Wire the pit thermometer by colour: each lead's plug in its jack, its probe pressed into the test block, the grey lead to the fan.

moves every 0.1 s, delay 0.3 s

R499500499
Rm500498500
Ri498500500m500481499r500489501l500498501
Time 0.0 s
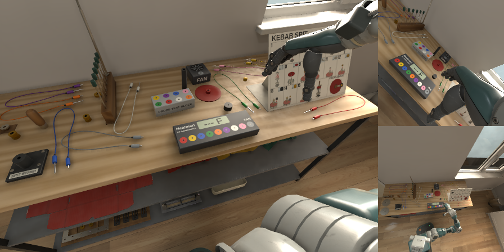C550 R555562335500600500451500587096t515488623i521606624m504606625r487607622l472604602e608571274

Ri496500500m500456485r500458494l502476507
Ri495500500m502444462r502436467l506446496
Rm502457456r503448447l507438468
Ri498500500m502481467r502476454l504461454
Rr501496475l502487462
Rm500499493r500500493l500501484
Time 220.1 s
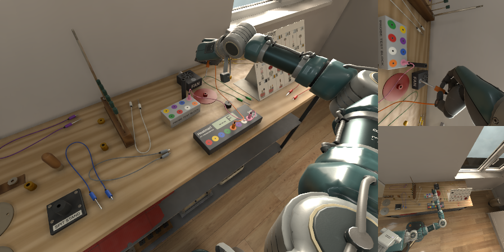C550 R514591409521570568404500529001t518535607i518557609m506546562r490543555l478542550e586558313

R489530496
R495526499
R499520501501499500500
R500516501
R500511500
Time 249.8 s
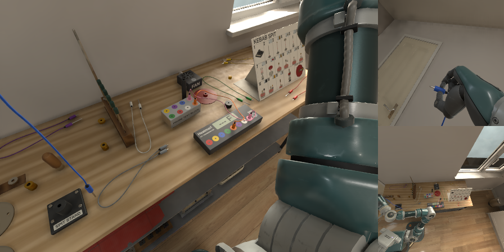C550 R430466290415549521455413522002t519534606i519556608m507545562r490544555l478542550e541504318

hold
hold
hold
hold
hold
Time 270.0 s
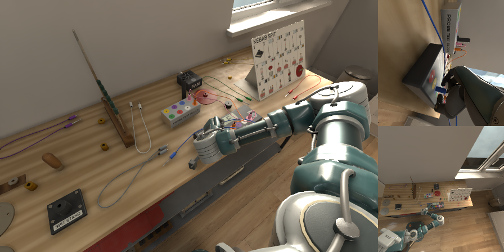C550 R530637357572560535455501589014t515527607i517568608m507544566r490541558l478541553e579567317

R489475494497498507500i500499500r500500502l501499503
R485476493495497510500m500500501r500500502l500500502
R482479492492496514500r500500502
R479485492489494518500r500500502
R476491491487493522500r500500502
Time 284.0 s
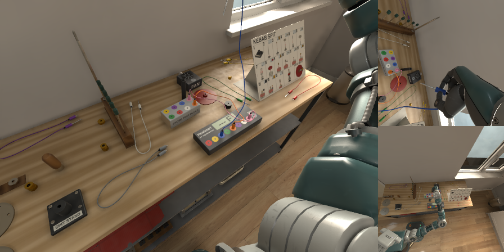C550 R523531393525585547410503543001t518534607i518556609m507545563r490543556l478542551e580535314

R497526517504499499500
R497526516504499499500
R495526514504499499500
R492528512504499499500
R490529511503499499500
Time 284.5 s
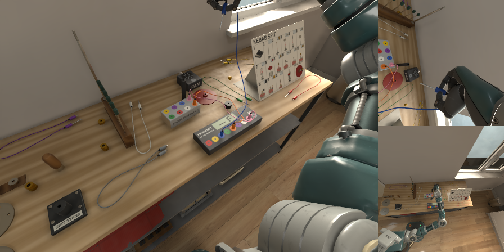C550 R523543403526581552409502542001t518534607i518556609m507545563r490543556l478542551e581539315

R490530511503499499500e499507502
R489529509504499499500e499506502
R488528506504498499500e499507502
R487528504503498499500e498506502
R486529503503499499500
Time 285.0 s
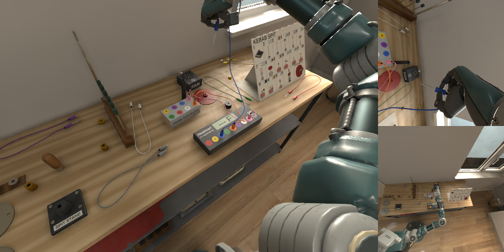C550 R519558410527578557409502540001t518534607i518556609m507545563r490543556l478542551e581543316

R484528501504499499500
R483528498504499499500
R483528497504499499500
R483528496503499499500
R481527495503499499500
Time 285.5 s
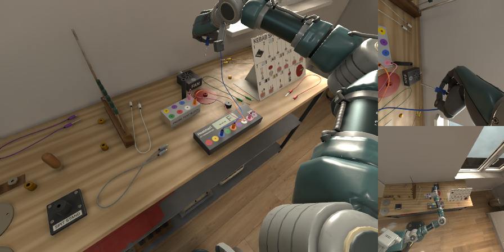C550 R512571413527574562408502538001t518534607i518556609m507545563r490543556l478542551e580545317

R480526493503499499500
R479526491503499499500
R479527491503499499500
R475533489504499499500
R471540488505499499500
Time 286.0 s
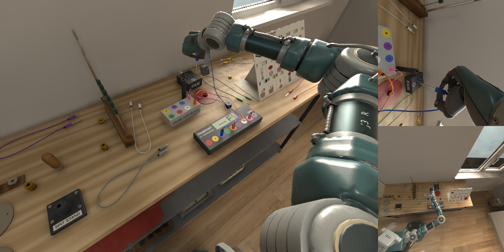C550 R502587411527570566407501537001t518534607i518556609m507545563r490543556l478542551e577550320

R473542489504498499500e484515509
R479537492503499500500e487512507
R489522494
R496509496501500500500t500517490i504483488
hold
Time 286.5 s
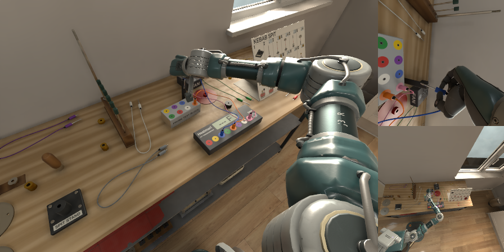C550 R491604407527565571406500535001t518534607i518556609m507545563r490543556l478542551e572556323

R500499499
hold
hold
hold
R500498499
hold
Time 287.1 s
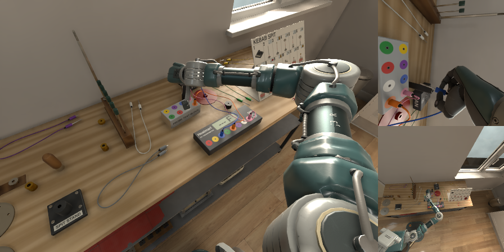C550 R489609406527565571406500535001t518534607i518556609m507545563r490543556l478542551e570558324

hold
R500499499
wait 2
R499510499
R499519500500500499500
R499523500
R500518501
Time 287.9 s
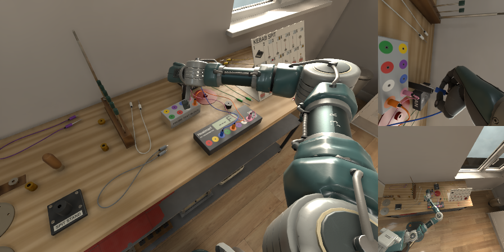C550 R489609407527565571406500535001t518534607i518556609m507545563r490543556l478542551e569558325

R500513500
R500507500
R500503498
hold
hold
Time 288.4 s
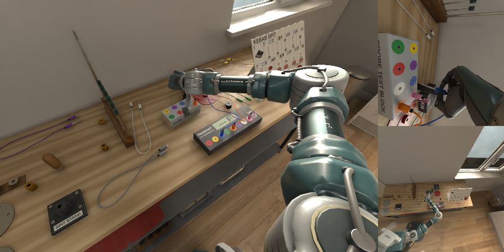C550 R489618408527565571406500535001t518534607i518556609m507545563r490543556l478542551e568562325

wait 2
R499501499
R499503498
R499504497
R499504497
R499505497
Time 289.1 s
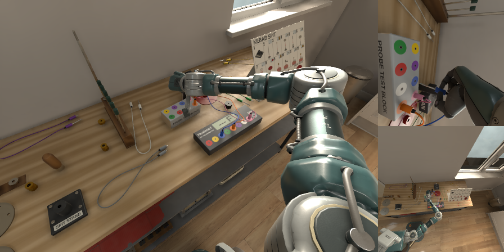C550 R489619407527565571406500535001t518534607i518556609m507545563r490543556l478542551e568562325

R499505497
R499503497
R499502498
R499502498
hold
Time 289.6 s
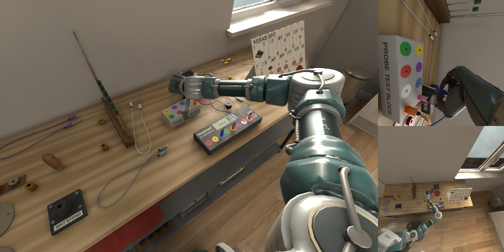C550 R489622407527565571406500535001t518534607i518556609m507545563r490543556l478542551e567564325

R499501498501499500500
R499501498
R500501498
R500501498
R500501498
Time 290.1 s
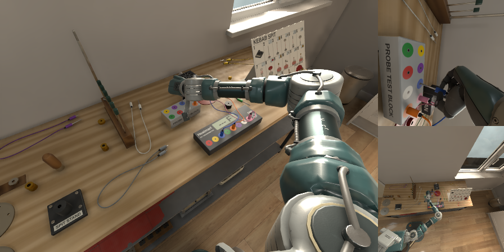C550 R488623406527564572406500535001t518534607i518556609m507545563r490543556l478542551e567564325

R499501498
R499502498
R499503498
R500503498
R500503498
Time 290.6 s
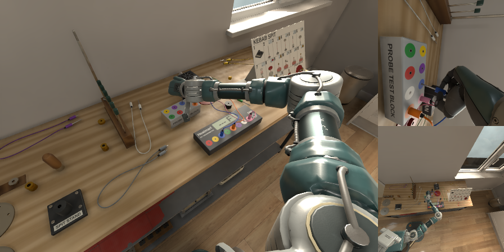C550 R488624406527564572406500535001t518534607i518556609m507545563r490543556l478542551e567565325

R500499499
hold
hold
hold
hold
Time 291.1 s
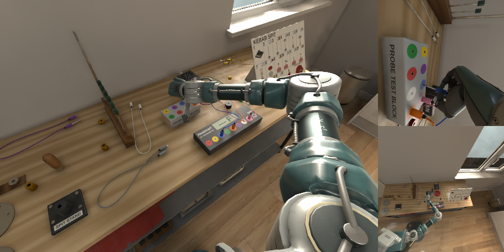C550 R488625406527564572406500535001t517534607i518556609m507545563r490543556l478542551e567565325

hold
R500499498
R499499497t503523485i506477481
R499499496500501500500t503526481i506475477
R499499495t504527481i507474477
R498499493
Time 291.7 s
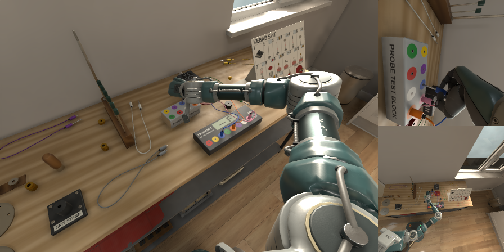C550 R488625406527564572406500535001t517534607i518556609m507545563r490543556l478542551e567565325

R498500493
R498503494499500500500
R499506495
R499510496
R500514497
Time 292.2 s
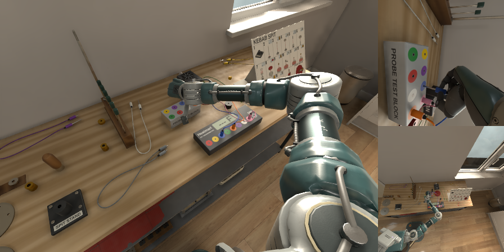C550 R488625404527564572407500535001t517535607i518556610m507545563r490543556l478542551e567566325

R500516498
R501519499
R501515499
R501516499
R501513499
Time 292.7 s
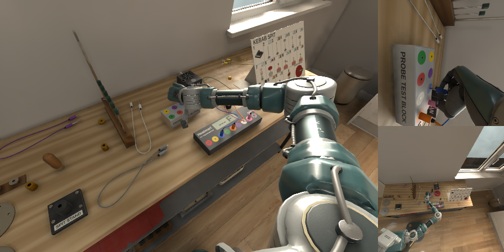C550 R487629404527564572407499536001t516535607i518556610m507545563r490543556l478542551e566568326

R501508499
R501508499
R501508499
R501508499
R501508499
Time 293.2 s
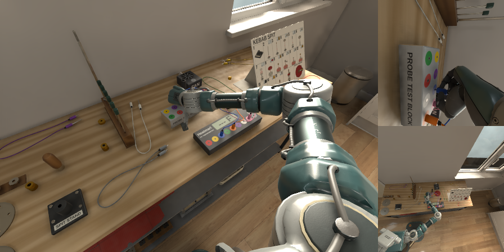C550 R487633404527565572406499535001t515535607i518557610m507545563r490543556l478542551e566570326

R501508499
R501509499
R501509499
R501509499
R501510499
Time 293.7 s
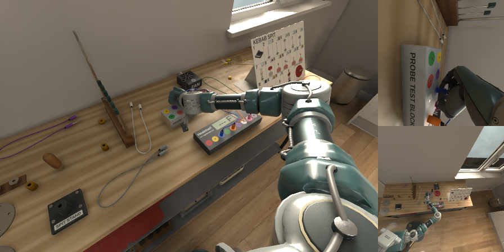C550 R487635404527565572407499535001t515535607i518557610m507545563r490543556l478542551e566571326

R501511499
hold
R501512499
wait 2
R500505499499500499500t503515492i503484490
R500500499t501500500i500499500
R500499499t500499500i500501500
R500499499t499498500i499502500
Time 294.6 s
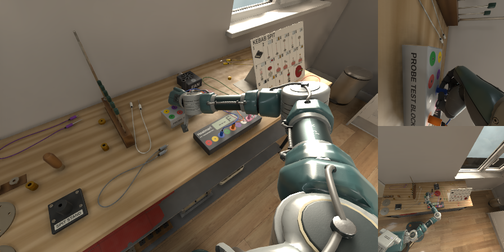C549 R487635404526564572407499535001t515535606i518557610m507545563r490543556l478542551e565572326

Rt500498500i500503500
R500498499t500497500i500503500
R499496498t501491500i499510499m500499504r500498504l500499503
R499492497t501489500m500498507r500499503
R499487497t502494500i499507498m500499509r500498507l501498506
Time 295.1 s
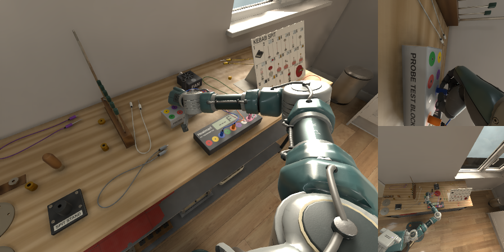C550 R487635403527565571406500535004t515533607i518558610m507545563r490543556l478542551e566571325

R499481496t502500500r500500504l500499504
R499475495499500501500m499501504r500500504l500500503e505486500
R502469495497500501500r500500502l500500502e508481499
R508464497495500502500m500500502r500500502e513478496
R515461500492501503500
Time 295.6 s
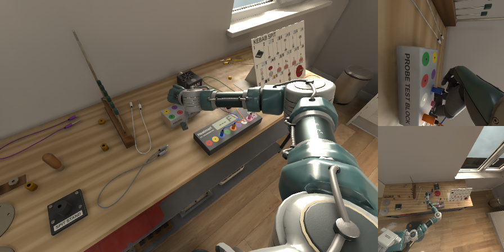C550 R487629402527565571406500535016t517524607i517568608m507543572r490541562l478540557e568567325

R523461503488501504500m500500501r500499502l501500501
R530461506484500505500
R539464509482500506500
R544467511480500507500l500499501
R545474511480501507500
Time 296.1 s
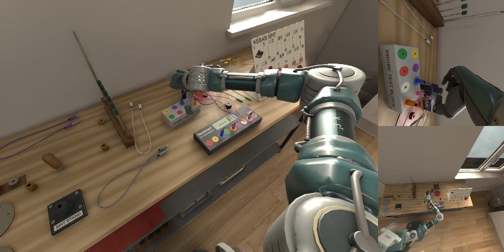C550 R494611402524575562407500536015t517526607i517569608m506544574r490541565l479540558e576556321

R543479510481500507500
R537486508484500506500
R531491506488500505500
R521495504491500503500
R514497502494500502500
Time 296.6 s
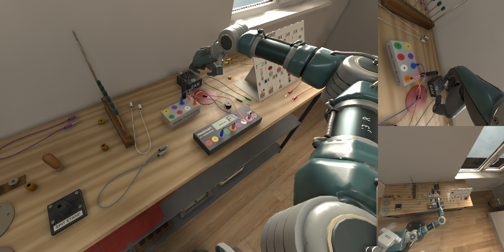C550 R514599406516592537407501536015t517525607i517569608m506544574r490540566l479539560e580552317

R506499500
hold
R500499498
hold
hold
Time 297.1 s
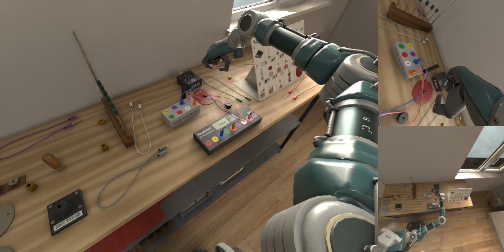C550 R524597408510597523407501536015t517525607i517569608m506544574r490540566l479539560e580552318

B500499503
B499495512
B499489526
B499482542
B499476554
B498472565
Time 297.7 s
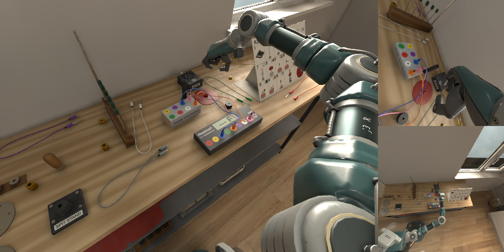C550 R524597408510597523407501536015t517525607i517569608m506544574r490540566l479539560e580552318

B498469572
B498467578
B499465581
B499465581
B499466578
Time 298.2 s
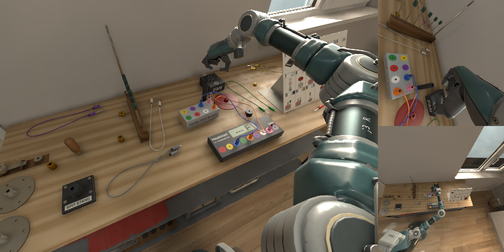C550 R524597409510597523407501536015t517525607i517569608m506544574r490540566l479539560e580553318

B498469572
B498473565
B499477554
B499482542
B499488528
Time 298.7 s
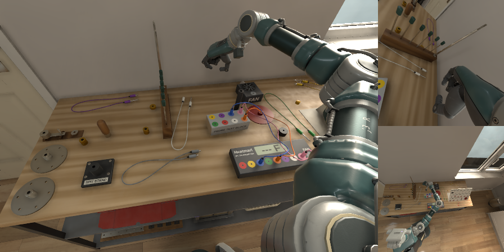C550 R524597408510597523407501536015t517525607i517569608m506544574r490540566l479539560e579552317

B499495514
hold
hold
hold
hold
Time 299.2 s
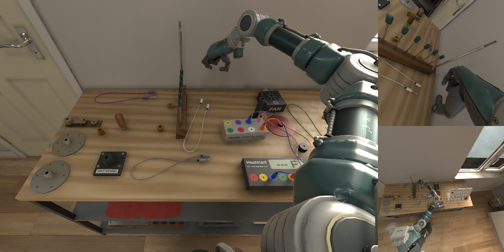C550 R524597408510597523407501536015t517525607i517569608m506544574r490540566l479539560e579552317

hold
hold
hold
R501505498
R502511497501500500500
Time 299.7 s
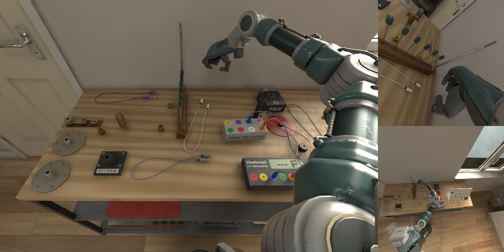C550 R524597408510597523407501536015t517525607i517569608m506544574r490540566l479539560e580552318

R502520497
R500527498
R500537499
R500545499
R500550498
R500551498
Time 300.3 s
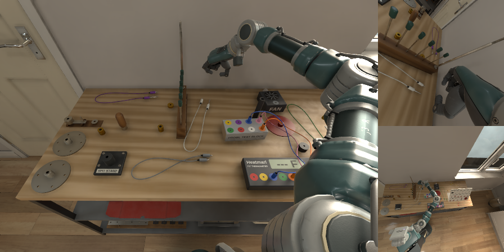C550 R524604408510597524407501536015t517525607i517569608m506544574r490540566l479539560e581555317

R500547498e491514506
R500542499501499500500
R500533499
R499526498
R500515498
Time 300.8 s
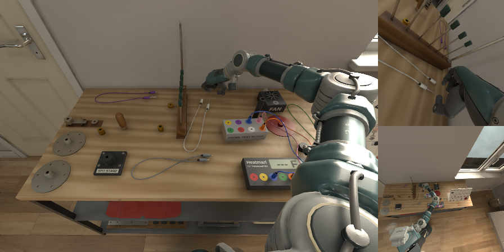C550 R525629408510597523407501536015t517525607i517569608m506544574r490540566l479539560e578562318

R499508498
hold
R499500499
hold
hold
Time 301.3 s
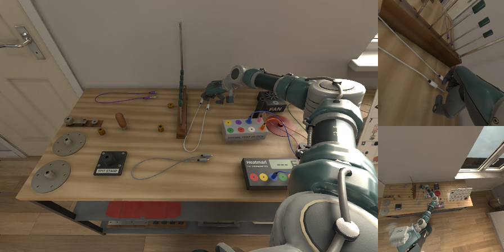C550 R525641408509597524406500535015t517525607i517569608m506544574r490540566l479539560e576567319

hold
R496500498500499500500
R491503498500497500500
R487507497500495500500
R486509497500494500500
R490509498500495500500
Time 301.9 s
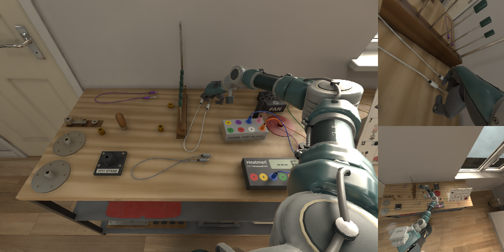C550 R524642408509597524406500534015t517525607i517569608m506544574r490540566l479539560e575567320

R495506499
R499503498
hold
hold
hold
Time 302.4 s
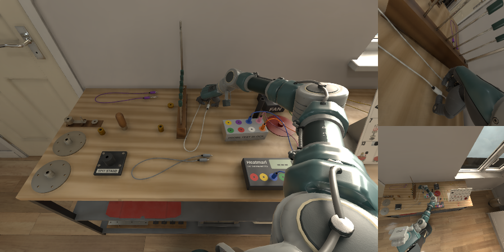C550 R519646408507597524404500527015t517525607i517569608m506544574r490540566l479539560e572570322

R499499499
R499500499
R499502499
R500504499
R500505498
R500505498
R499505498
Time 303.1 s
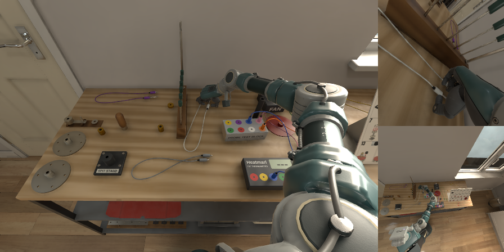C550 R519647408507597525404500528015t517525607i517569608m506544574r490540566l479539560e571571322

R499505499
R499505499
R500505499
R500505498
R500498498i500500501
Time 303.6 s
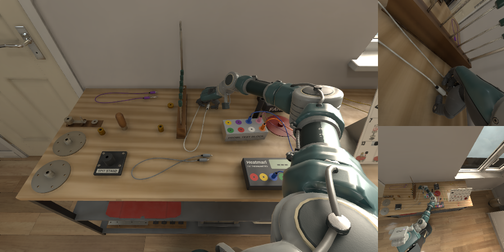C550 R519650408507597525404500528015t517525607i517569608m506544574r490540566l479539560e570572322

R500498498
hold
hold
hold
hold
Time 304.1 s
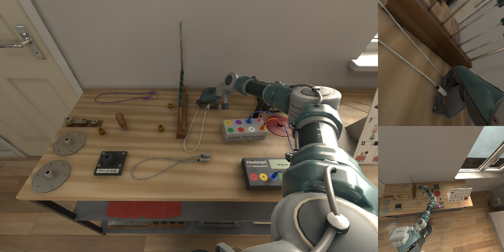C550 R519650408507597525404500528015t517525606i517568608m506544574r490540566l479539560e570573322

R500500498
hold
hold
Rt500505500i500495500
hold
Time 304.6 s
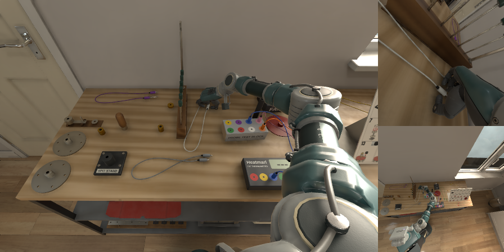C550 R519650408507597525404500528015t517525606i517568608m506544574r490540566l479539560e570573322

hold
R500500498t500502500i500495500
Rt500501500
Rt500501500i500495501
Rt500503500i500495501
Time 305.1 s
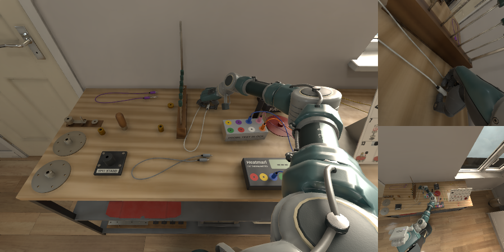C550 R519650408507597525404500528009t517530607i518564607m506544574r490540566l479539560e570573322

Rt500503500
Rt500504500i500495500
Rt500501500i500499500
R500500499t501505497i501494497m500500499r500500499l500501499
Rt501511494i502489494m500500497r500500497l501500497
